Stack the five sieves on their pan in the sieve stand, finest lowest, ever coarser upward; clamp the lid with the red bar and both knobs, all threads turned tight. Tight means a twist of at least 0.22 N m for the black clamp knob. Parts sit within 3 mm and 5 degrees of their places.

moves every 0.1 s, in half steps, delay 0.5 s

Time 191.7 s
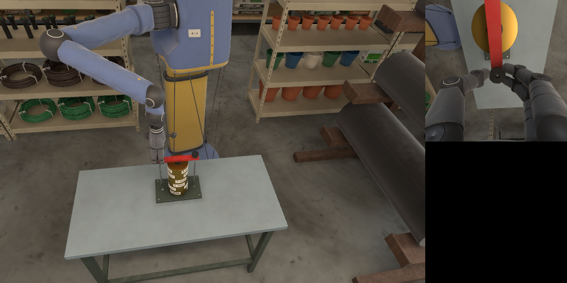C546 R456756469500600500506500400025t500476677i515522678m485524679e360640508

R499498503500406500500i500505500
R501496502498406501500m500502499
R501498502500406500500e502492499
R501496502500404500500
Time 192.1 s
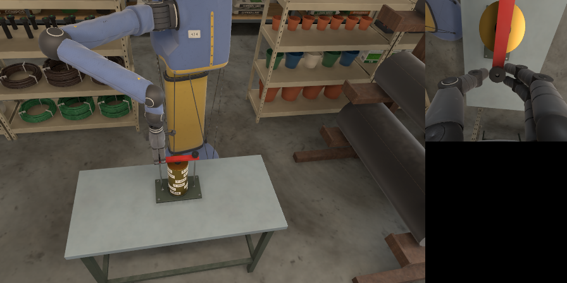C546 R455756469500600500541500409032t500472677i515526678m485528679e360638508

R501496502500404500500e502494499
R501498502500406500500
R502496499500406500500e502492499
R500496500500406500500
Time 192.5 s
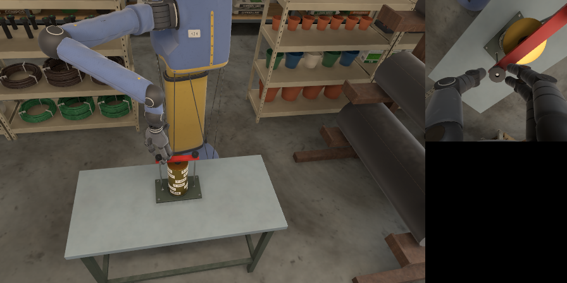C546 R455756469500600500591500458041t500467677i515531678m485531678e360636508

R502496499500406500500e503486501
R503498501500404500500
R505494502500406500500
R503496503500406500500e504490499
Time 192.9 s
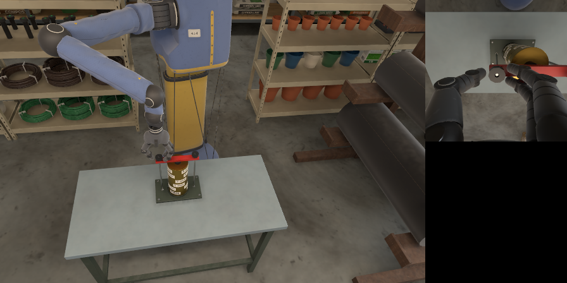C546 R455756469500600500595500530042t500467677i515531678m485531678e361634508

R503498503500406500500
R503496503500404500500e504490499
R505496502499404498500
R505496502499406498500e504488500
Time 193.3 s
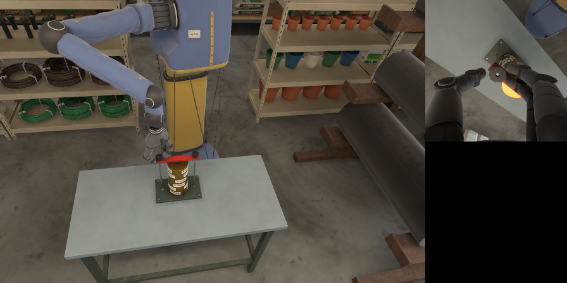C546 R455756468500600500551500586042t500467677i515531678m485531678e362631507

R501498504500406500500
R503496503500404500500
R504496505500406500500e506490498
R504496505500406500500
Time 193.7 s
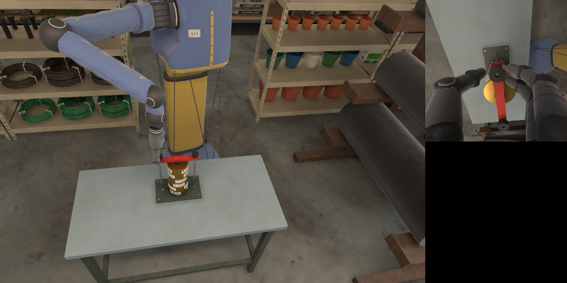C546 R456756468500600500481500598042t500467677i515531678m485531678e364628507

R504496505500404500500e506486500
R502498506500406500500
R502496506500434500500
R500498506500474500500
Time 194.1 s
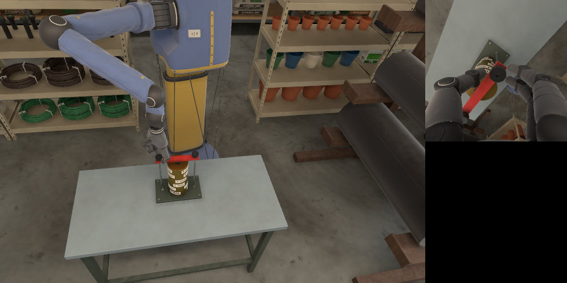C546 R456756468500600500421500561042t500467677i515531678m485531678e365625507

hold
hold
R501496502t500503500i500499500m500499500
R501496502500502500500t500511500i500490500m500490500e494514500
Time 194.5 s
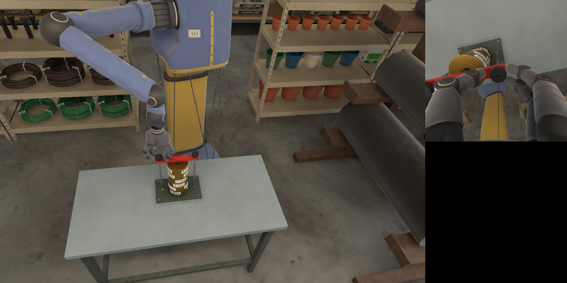C546 R456756469500600500400500501042t500467677i515531678m485531678e367622507

R501496504500504500500t500513500i500488500m500488500e489524500
R501498504500506500500t500512500i500488500m500488500e489524500
R503496501500508500500t500502499i500500499m500499499e494514500
R503498503500516500500t500510495i500494497m500492497
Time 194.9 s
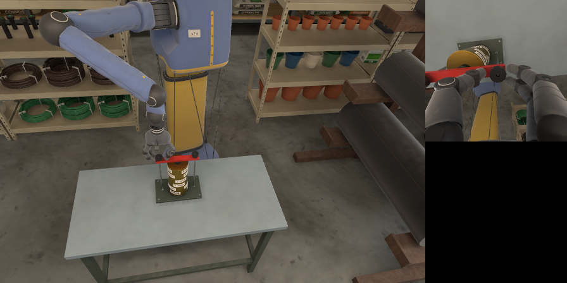C546 R456756469500600500400500499041t500468677i515531678m485531678e367622507

R503498501500546500500t500520491i500487495m500485494
R501496502500576500500t500525488i500481493m500479492
R501494502498590501500t500524489e492514501
R499494503498594501500m500479492
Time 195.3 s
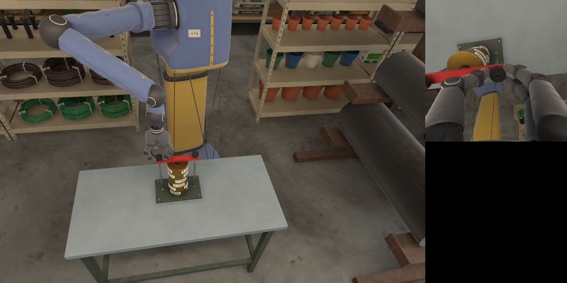C546 R456756469500600500400500503026t500476678i515524679m485525679e365626507

R499494503500594500500e494510502
R499494503500594500500m500479493
R499494503498592501500
R500494504500590500500
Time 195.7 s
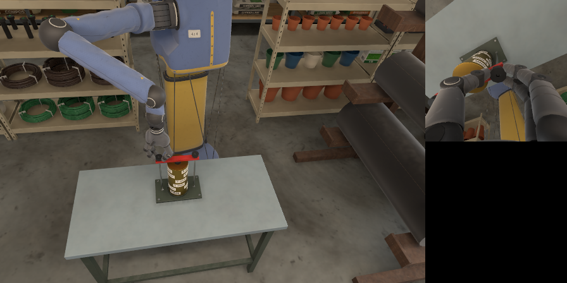C546 R456756468500600500414500551023t500478676i515523678m485525678e364629507

R500494504500590500500e498502501
R500494504501590502500
R500494506501590502500e500502500
R500494506498592501500
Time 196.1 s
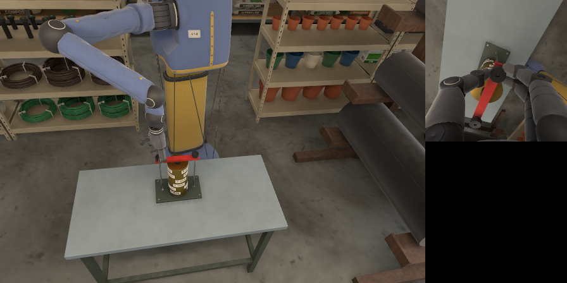C546 R455756468500600500468500595023t500478676i515522677m485525678e362631507

R500494506498594501500
R500494506500594500500e494514500
R502494506500592500500
R502494506500594500500e496510501
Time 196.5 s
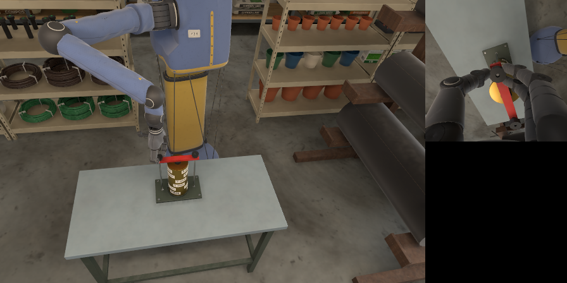C546 R455756468500600501536499593023t500478676i515522677m485524678e362632507

R502494506500594500500
R502494506499592503500
R504494505499586503500e499508498
R504494505500574500500
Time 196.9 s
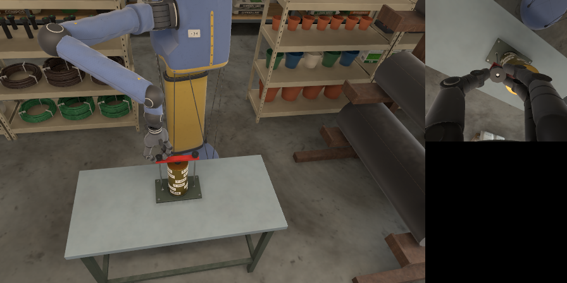C546 R455756468500600500588500547023t500478676i515522677m485524678e361634508

R504494505500566500500
R504494505500564500500e498506501
R504494505500564500500
R503494503500564500500
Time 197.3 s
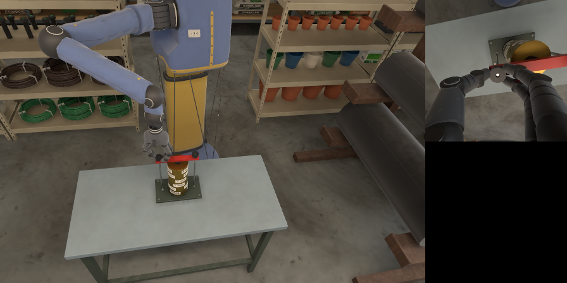C546 R455756469500600500598500480023t500478676i515522677m485524678e360636508

R503494503500550500500
R501494502500524500500
R501494502
hold
